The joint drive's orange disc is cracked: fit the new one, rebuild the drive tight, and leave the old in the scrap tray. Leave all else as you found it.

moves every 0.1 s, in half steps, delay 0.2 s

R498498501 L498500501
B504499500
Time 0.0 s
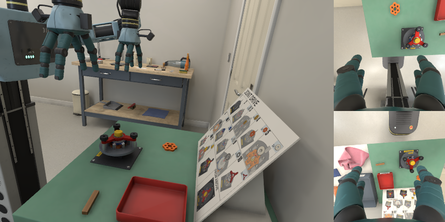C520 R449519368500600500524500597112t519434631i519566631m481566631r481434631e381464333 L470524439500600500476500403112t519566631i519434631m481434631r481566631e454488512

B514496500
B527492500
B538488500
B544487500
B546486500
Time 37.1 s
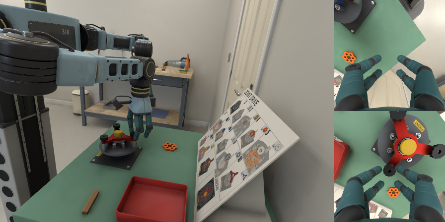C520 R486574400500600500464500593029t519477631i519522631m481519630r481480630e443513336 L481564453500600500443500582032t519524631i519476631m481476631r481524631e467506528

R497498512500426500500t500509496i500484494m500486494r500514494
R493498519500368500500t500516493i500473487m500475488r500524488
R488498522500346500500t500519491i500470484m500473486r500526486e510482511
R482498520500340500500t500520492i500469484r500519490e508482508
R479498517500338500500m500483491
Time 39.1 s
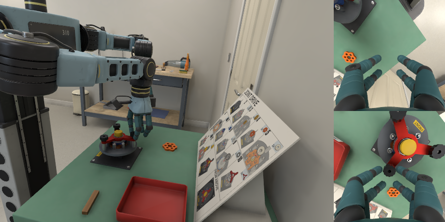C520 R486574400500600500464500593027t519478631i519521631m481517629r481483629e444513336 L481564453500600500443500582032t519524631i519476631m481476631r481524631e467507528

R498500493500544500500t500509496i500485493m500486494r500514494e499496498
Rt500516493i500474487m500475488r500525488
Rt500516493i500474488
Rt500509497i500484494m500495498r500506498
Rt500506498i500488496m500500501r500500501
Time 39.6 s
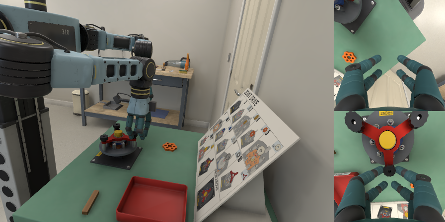C520 R487574397500600500524500597020t519482630i519518630m481507627r481493627e442514335 L481564453500600500443500582032t519524631i519476631m481476631r481524631e467506528

R498498499500490500500
R498498506500450500500m500499500r500501500
R498498514500404500500i500488496m500499499r500501499
R495498519500366500500
R492498523500346500500r500502499
R486498521500340500500t500509497i500484494m500495498r500505498
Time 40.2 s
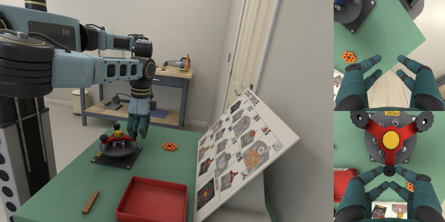C520 R487574398500600500505500600021t519482630i519519630m481507627r481493627e443513335 L481564453500600500443500582032t519524631i519476631m481476631r481524631e467506528

R482498520500338500500t500512496i500480492m500491496r500509496
R477498515500338500500t500514495i500476490m500488494r500512494
R475498510500338500500t499516494i500474488m500487493r500513493
R474498505500338500500t499517493i500473487m500486492r500514492
R475498501500354500500t500512495i500480491m500490494r500510494
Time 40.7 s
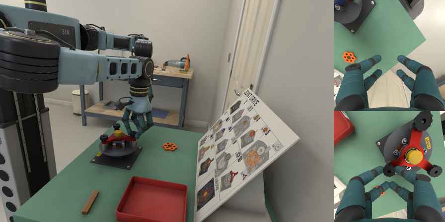C520 R484574402500600500415500553020t519482630i519518630m481506627r481494627e444512337 L481564453500600500443500582032t519524631i519476631m481476631r481524631e467506528

R487498501500436500500t500504499i500493498m500497499r500503499
R501498502500532500500t501499500i500501500m500501500r500499500
R515498500500608500500t500497500i500504500m500503500r500497500
R519498497500646500500t500496500i500504500m500504500r500496500e504500507
R521500491500658500500e503500505
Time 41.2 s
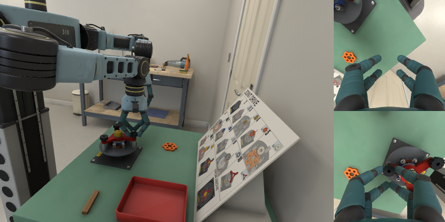C520 R481574403500600500401500485022t519481630i519519631m481507627r481494627e444511336 L481564453500600500443500582032t519524631i519476631m481476631r481524631e467506528

R519498484500660500500i500501500e500502500
R515498481500660500500t500501500m500509502r500491502
R513498476501660498500t499503501i500496501m500507504r500493504
R506500477501662498500
R502500478500646500500t500504501
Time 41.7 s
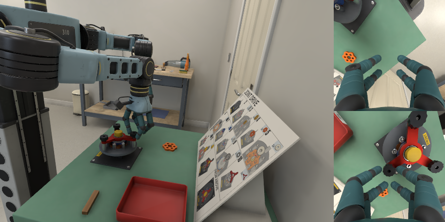C520 R486574401500600500436500577029t519477630i519522631m481511627r481489627e444512337 L481564453500600500443500582032t519524631i519476631m481476631r481524631e467506528

R499500489500564500500t500501499i500497499m500500501r500501500
R499498504500468500500t500509496i500486494m500488495r500513495
R496500515500392500500t500516493i500474488m500477489r500523489
R492498521500356500500t500518492i500470485m500474486r500526486
R486498521500342500500t500519492i500469484m500480489r500520489
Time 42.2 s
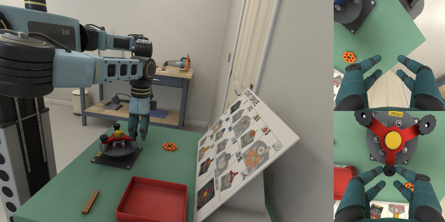C520 R487574398500600500501500600022t519481630i519519631m481515630r481485630e443513335 L481564453500600500443500582032t519524631i519476631m481476631r481524631e467507528

R481498518500338500500
R477498515500338500500r500517491
R475498510500338500500t500518493i500471485m500483491r500516491
R472498505500338500500t500517493i500472486m500484491r500515491
R473498501500352500500t500513496i500479491m500489494r500511494
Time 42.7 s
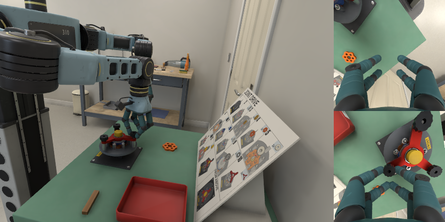C520 R485574402500600500415500552019t519482630i519517631m481506626r481495626e444512337 L481564453500600500443500582032t519524631i519476631m481476631r481524631e467507528

R485498500500426500500t500505499i500493498m500496498r500504498
R498498499500510500500t500499500i500501500m500501500r500499500e501496502
R510498501500580500500t500497500i500503500m500503500r500497500e503498505
R515498498500612500500t500497500i500504500m500503500r500496500
R518498496500622500500 L498500499
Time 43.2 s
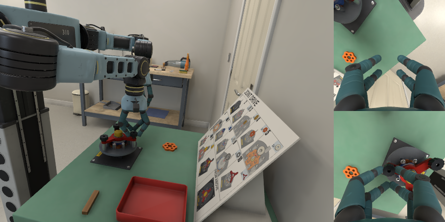C520 R481574403500600500402500480021t519481630i519518631m481507627r481494627e444511336 L481563453500600500443500582032t519524631i519476631m481476631r481524631e467506528

R517498492500626500500i500502500m500502500
R515500490501626498500m500508502r500491502
R514500487501620498500i500501500m500511503r500489503
R509500490501588498500m500511503r500489503
R504498493500550500500t500499500
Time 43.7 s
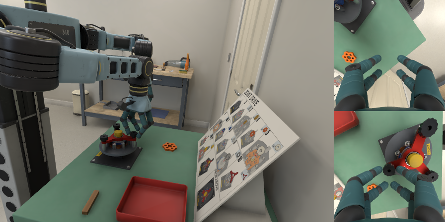C520 R485574402500600500417500556028t519478630i519522631m481511627r481489627e444512337 L481564453500600500443500582032t519524631i519476631m481476631r481524631e467506528

R499498496500520500500m500505501r500495501
Rt500499501m500503501r500497501
hold
R498500499
Rt500505500i500495500m500496500r500504500
